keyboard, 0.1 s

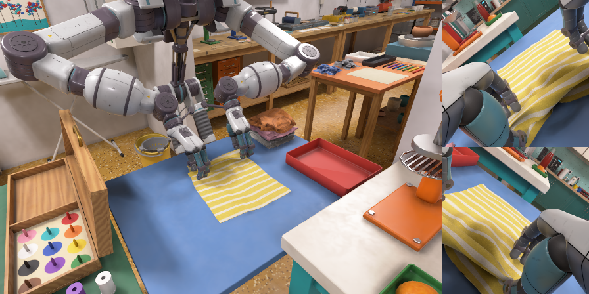R -105 559 776, 10 98 -15, 59 -18 -79, 37, tips 21 29 153, 30 86 154, 6 86 154. L 52 560 895, 9 99 -14, -42 17 89, 33, tips 21 -32 153, 30 -86 155, 5 -86 155. Base. Camera 585, -2 51 86, 100 5 0

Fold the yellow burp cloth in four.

R> a2 w2 z7 L> a2 w3 z6
